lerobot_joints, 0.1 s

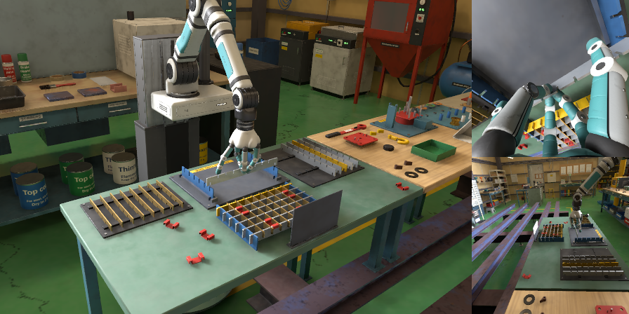R joints 6 31 107 0 40 -6, 579 -52 79, 3 0 -100, 100 0 3, 2, tips 0 -8 146, 89 -29 145, 6 7 147, -6 7 148, -89 -29 145. Torso joints 721. Base. Camera 1586 -851 703, -73 55 -41, 59 81 3
{"j1.pos": 5.8, "j2.pos": 30.6, "j3.pos": 107.4, "j4.pos": 0.2, "j5.pos": 40.3, "j6.pos": -5.8, "grip.pos": 1, "thumb_x.pos": 0.0, "thumb_y.pos": -7.7, "thumb_z.pos": 146.4, "index_x.pos": 89.2, "index_y.pos": -28.8, "index_z.pos": 144.8, "middle_x.pos": 6.2, "middle_y.pos": 7.4, "middle_z.pos": 147.4, "ring_x.pos": -6.0, "ring_y.pos": 7.4, "ring_z.pos": 147.5, "little_x.pos": -88.9, "little_y.pos": -28.9, "little_z.pos": 145.1, "t1.pos": 720.9, "forward.pos": 0.0, "left.pos": 0.0, "turn_left.pos": 0.0}

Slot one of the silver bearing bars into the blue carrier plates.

{"j1.pos": 5.7, "j2.pos": 30.5, "j3.pos": 107.4, "j4.pos": 0.1, "j5.pos": 40.3, "j6.pos": -5.8, "grip.pos": 0, "thumb_x.pos": 0.0, "thumb_y.pos": 2.4, "thumb_z.pos": 140.4, "index_x.pos": 88.9, "index_y.pos": -28.6, "index_z.pos": 145.0, "middle_x.pos": -1.8, "middle_y.pos": -2.2, "middle_z.pos": 140.0, "ring_x.pos": 1.4, "ring_y.pos": -2.1, "ring_z.pos": 140.4, "little_x.pos": -88.6, "little_y.pos": -28.6, "little_z.pos": 145.2, "t1.pos": 721.0, "forward.pos": 0.0, "left.pos": 0.0, "turn_left.pos": 0.0}
